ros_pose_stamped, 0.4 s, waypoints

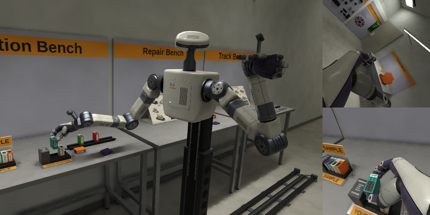R 583 -551 137, 67 -9 -73, -5 -100 7, 46, tips 15 17 124, 24 78 125, 7 78 125, -10 42 56, -22 42 51. L 432 528 655, 100 -5 7, -5 -100 1, 96, tips 15 12 123, 21 -106 124, 4 -106 125, -13 -107 122, -28 -104 102. Camera 1144 797 654, -72 -66 -22, -68 73 4
right_pose: {position: {x: 0.5832, y: -0.5513, z: 0.1369}, orientation: {x: 0.931, y: -0.010, z: 0.363, w: 0.042}}
right_gripper: {position: 0.0463}
right_thumb: {thumb_x: 0.0151, thumb_y: 0.0168, thumb_z: 0.1244}
right_index: {index_x: 0.0241, index_y: 0.0780, index_z: 0.1254}
right_middle: {middle_x: 0.0070, middle_y: 0.0781, middle_z: 0.1253}
right_ring: {ring_x: -0.0100, ring_y: 0.0421, ring_z: 0.0560}
right_little: {little_x: -0.0218, little_y: 0.0418, little_z: 0.0506}
left_pose: {position: {x: 0.4315, y: 0.5277, z: 0.6549}, orientation: {x: 0.680, y: -0.012, z: 0.733, w: 0.020}}
left_gripper: {position: 0.0960}
left_thumb: {thumb_x: 0.0150, thumb_y: 0.0120, thumb_z: 0.1231}
left_index: {index_x: 0.0211, index_y: -0.1056, index_z: 0.1242}
left_middle: {middle_x: 0.0040, middle_y: -0.1062, middle_z: 0.1253}
left_ring: {ring_x: -0.0126, ring_y: -0.1069, ring_z: 0.1215}
left_little: {little_x: -0.0281, little_y: -0.1044, little_z: 0.1022}

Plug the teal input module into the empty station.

right_pose: {position: {x: 0.5783, y: -0.5499, z: 0.0958}, orientation: {x: 0.931, y: -0.055, z: 0.360, w: 0.023}}
right_gripper: {position: 0.0318}
right_thumb: {thumb_x: 0.0200, thumb_y: 0.0614, thumb_z: 0.1072}
right_index: {index_x: 0.0216, index_y: 0.0539, index_z: 0.1201}
right_middle: {middle_x: 0.0058, middle_y: 0.0542, middle_z: 0.1173}
right_ring: {ring_x: -0.0104, ring_y: 0.0416, ring_z: 0.0566}
right_little: {little_x: -0.0211, little_y: 0.0410, little_z: 0.0512}
left_pose: {position: {x: 0.4311, y: 0.5276, z: 0.6550}, orientation: {x: 0.680, y: -0.013, z: 0.733, w: 0.020}}
